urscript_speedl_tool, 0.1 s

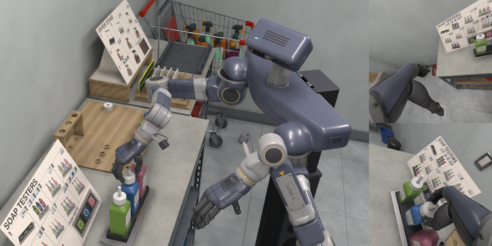R -121 1094 1237, 0 100 0, -88 0 -47, 34, tips 15 21 124, 24 71 125, 6 70 125, -10 42 57, -22 42 52. L 143 905 889, 0 100 0, 96 0 29, 96, tips 15 12 123, 21 -106 124, 4 -106 125, -13 -107 122, -28 -104 102. Base. Camera 1286, 4 57 82, 100 -6 0

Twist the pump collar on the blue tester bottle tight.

speedl(in_tool([-0.004, -0.007, 0.000, -0.01, 0.03, 2.15]), a=5) # right
rq_move(203) # right
set_thumb([0.000, 0.000, 0.000]) # right
set_index([0.000, 0.000, 0.000]) # right
set_middle([0.000, 0.000, 0.000]) # right
set_ring([-0.009, 0.007, -0.008]) # right
set_little([-0.006, 0.007, -0.014]) # right
speedl(in_tool([-0.003, -0.002, 0.002, 0.00, 0.00, 0.00]), a=5) # left
rq_move(0) # left
set_thumb([0.000, 0.000, 0.000]) # left
set_index([0.000, 0.000, 0.000]) # left
set_middle([0.000, 0.000, 0.000]) # left
set_ring([0.000, 0.000, 0.000]) # left
set_little([0.000, 0.000, 0.000]) # left
set_base([0.000, 0.000, 0.00])
